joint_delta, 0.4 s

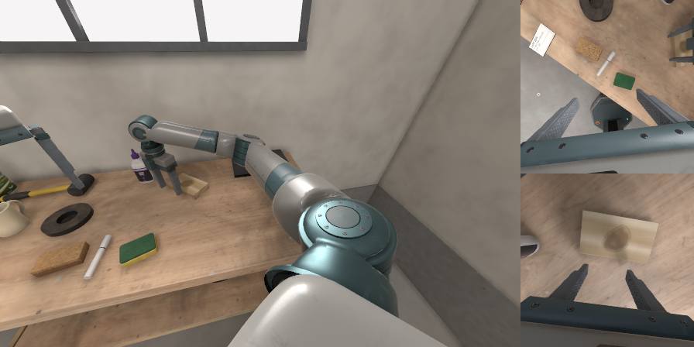R joints 75 40 -63 81 75 -104 121, 698 -322 56, 0 0 -100, -100 -10 0, 84. L joints 114 9 -91 79 -67 97 -109, 603 -32 290, 0 0 -100, 0 -100 0, 128. Torso joints 685. Camera 103 -75 544, 42 -67 -61, -84 -54 0

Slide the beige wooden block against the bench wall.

R471511498489484533472500
